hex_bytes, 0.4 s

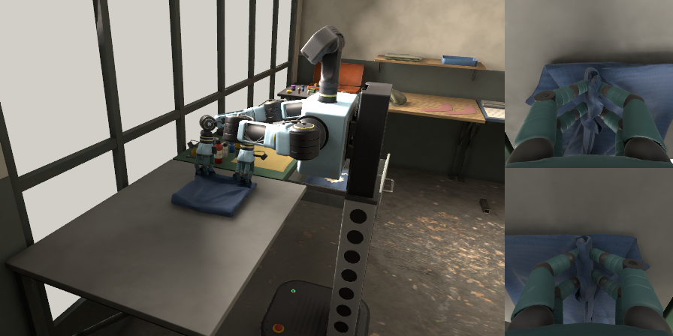R -198 722 1579, -7 98 -19, 36 20 91, 3, tips 19 -12 129, 19 7 127, -19 9 128, -19 -9 129. L -16 722 1510, -7 98 -19, -32 -21 -92, 1, tips 18 11 128, 19 -7 127, -19 -7 128, -19 11 129. Base. Camera 1512, 1 40 91, 100 -3 0

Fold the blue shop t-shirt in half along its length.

7F98308067B18047FDB3E80068088C800A0C8DE800A0F8E58005E48EC8027DA8018547F77FFB338009828928005EE8ED8005DA8F1800A1B8F5800800800
